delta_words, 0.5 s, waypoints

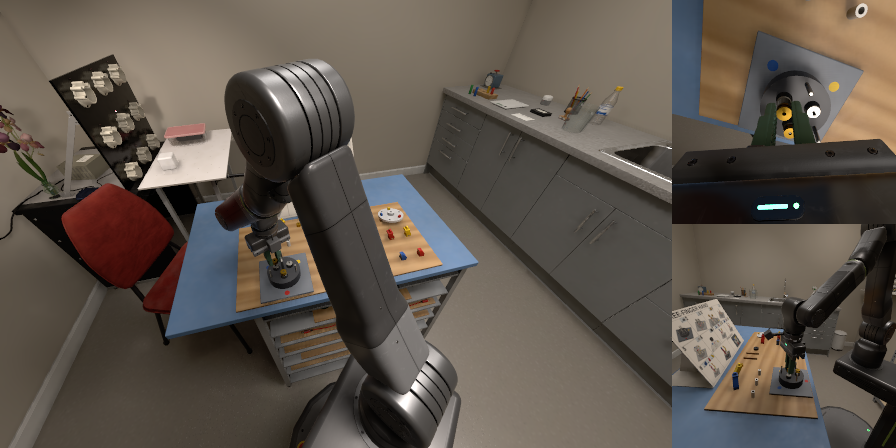R -188 585 470, 0 100 0, 78 0 62, 17. Base. Head 31 43. Camera 675, 0 68 73, 100 0 0

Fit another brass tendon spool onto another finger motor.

R down 12 close 17 B500500500 E497500
